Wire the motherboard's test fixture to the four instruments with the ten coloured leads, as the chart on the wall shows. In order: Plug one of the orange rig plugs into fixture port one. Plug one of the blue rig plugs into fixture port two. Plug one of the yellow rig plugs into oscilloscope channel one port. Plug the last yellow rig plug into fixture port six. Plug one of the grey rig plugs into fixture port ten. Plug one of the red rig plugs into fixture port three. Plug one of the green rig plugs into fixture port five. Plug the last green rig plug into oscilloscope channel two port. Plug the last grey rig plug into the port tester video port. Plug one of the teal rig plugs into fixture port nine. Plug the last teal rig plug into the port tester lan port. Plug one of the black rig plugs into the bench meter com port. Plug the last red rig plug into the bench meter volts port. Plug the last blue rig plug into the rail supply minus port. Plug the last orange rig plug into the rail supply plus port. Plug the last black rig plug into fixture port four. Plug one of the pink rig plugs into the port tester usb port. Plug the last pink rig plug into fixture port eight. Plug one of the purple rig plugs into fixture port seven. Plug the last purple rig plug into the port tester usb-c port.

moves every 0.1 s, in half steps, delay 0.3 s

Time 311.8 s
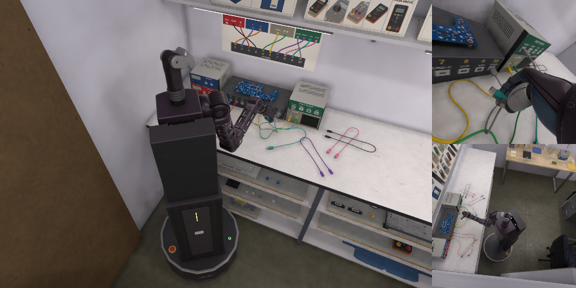C550 R563816560500599515599498515009t513531604i517553606m504552606r489545603l477547592e503793496

R489522509498572501500e454458593
R495528510497550500500e483466563
R499532508499528498500e493476541
R501524507t502519493i500487496m500492497e496486522
Rt502516494i500488496m500493497
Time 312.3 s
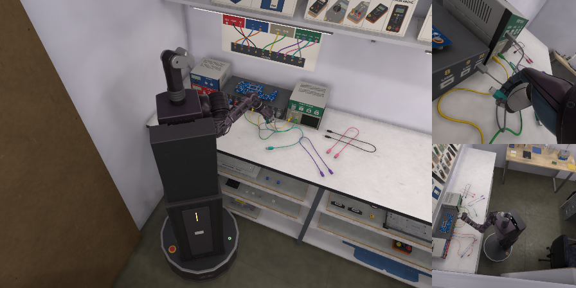C550 R562820562506599513593499464009t513531604i517553606m503552606r489545603l477546592e488786518

R497502500500500500500
Rt502517493m501492497
hold
hold
hold
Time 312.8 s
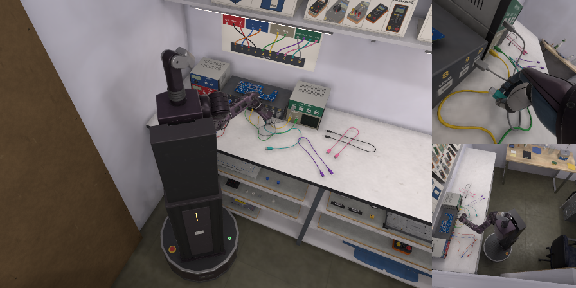C550 R562824563508599511588498453010t513530604i518553606m503552606r489545603l477546592e487783523

R499496498
hold
hold
hold
R506498513e506488519
R514498528e515476535
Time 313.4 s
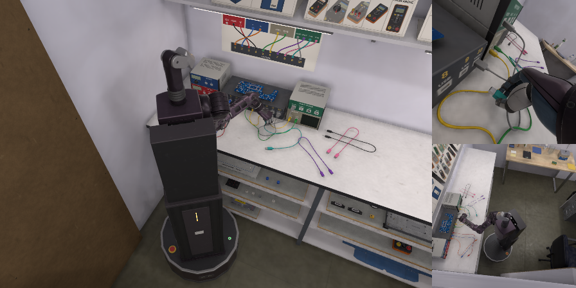C550 R562824563508599511588499453010t513530604i518553606m503552606r489545603l477546592e487783523

R521496543e528472542
R524496548500500500500
R521498545
R516498536t502519493i499487496
R510498523t502517494i499488496
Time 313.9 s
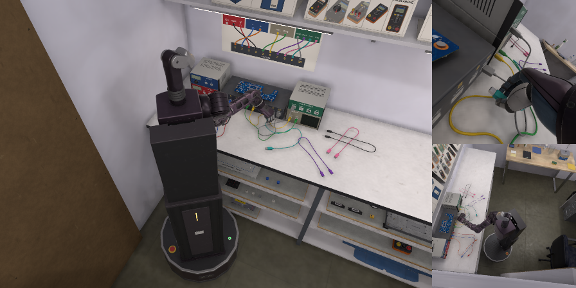C550 R566824569507599511588499453010t513530604i518553606m503552606r489545603l477546592e489779528

R505496514
R502498509
R504498507
R505498506
R505496506
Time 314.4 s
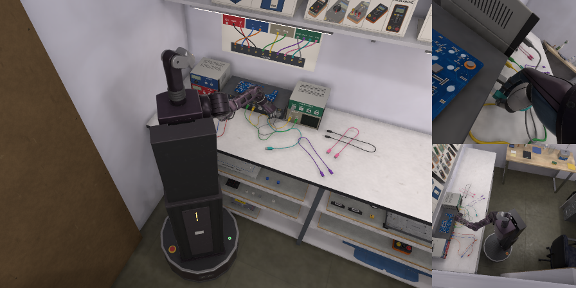C550 R569824576507599511588499453010t513530604i517552606m503551606r489545603l477546592e496775533

Rt503521492i500487496
Rt503523490i500486495m500491496
Rt504526489i500485495
Ri499485494m501490496r500498499l500499500
hold
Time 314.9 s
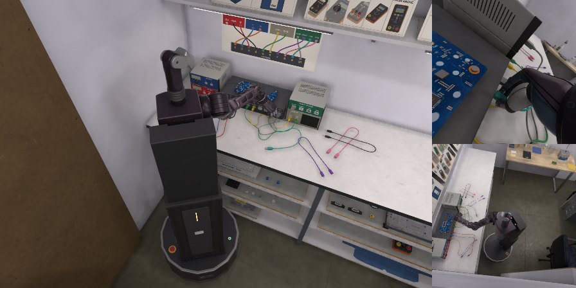C550 R570824577507599511588499453010t512529604i517552606m503551606r489546603l477546592e498774534

R501498502t505532483i499481492m501488495
R504498505t506534481i500480491m500487494
R505498509
R506498513
R508498515
R508498515
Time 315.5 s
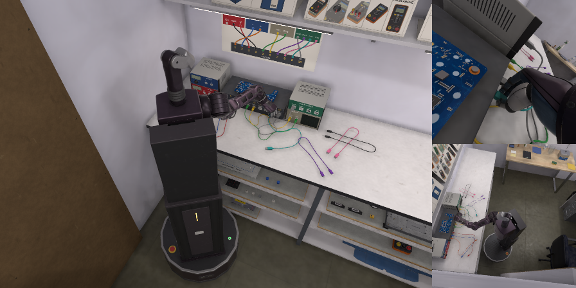C550 R570824578507599511588499453009t511530604i517551606m503551606r489546603l477545592e499774534

R508498515
R506498516
R505498514
hold
hold
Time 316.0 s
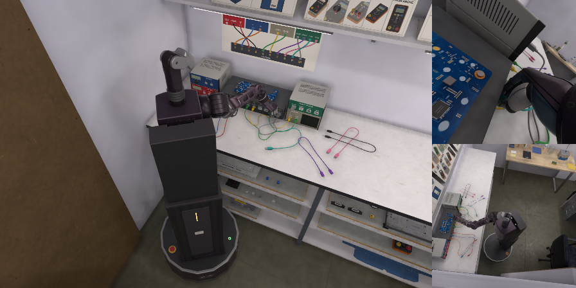C550 R571824579507599510588499453009t508530604i515551605m502552606r489546603l477545592e502772536

hold
R498500501t508533483
R497500497t507524490i502486495m502492496r500501500l499504500
R496500493t504503498i502500499m501502498r501508500l499512501
R496500493t503488501i501510500m501508499r501511500l500515500
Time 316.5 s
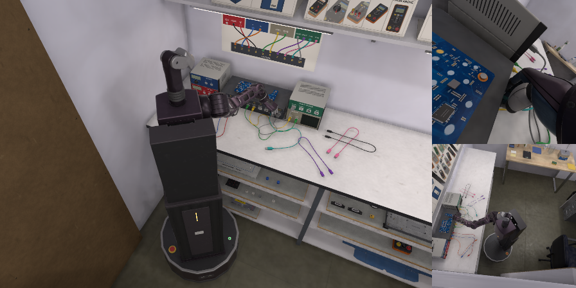C550 R572823580507599511588499453009t508530604i515551605m502552606r489547603l477545592e502771536

R496496493t503486500i500511499m501510499r501515499
R495492491t502485500i500510500m501510500r500509499l501507499
R495482488t501494500i500504500m501510501r500505500l500505499
R494474484t500499500m500508500
R487470476m500501500r500501500l500502500e466504501
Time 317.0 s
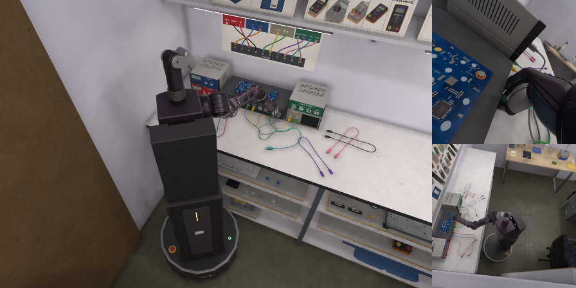C550 R571824579507599511588499453023t512522605i517559605m503556604r490557603l477559592e500773535

R481472463m500498500e450502501
R472468447m500496500e436504497
R469462434e442518479
R466460428e457532460
R468462433e471536451
